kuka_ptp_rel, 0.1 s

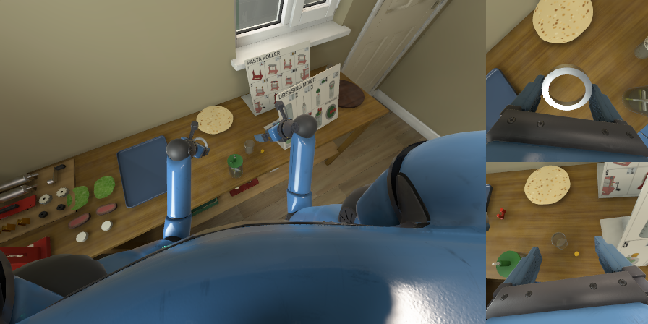R joints 10 3 133 22 -100 155, 509 -210 207, 58 27 -77, 42 -91 0, 94. L joints -15 4 120 0 -87 155, 541 91 146, 57 -15 -81, -56 -79 -25, 78. Torso joints 635. Base. Camera 93 -14 782, 45 -10 -89, -22 -98 0

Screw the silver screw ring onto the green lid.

L: PTP_REL {A1 0.02, A2 0.03, A3 0.07, A4 0.01, A5 -0.09, A6 -0.02}
L: GRIP(64.5)
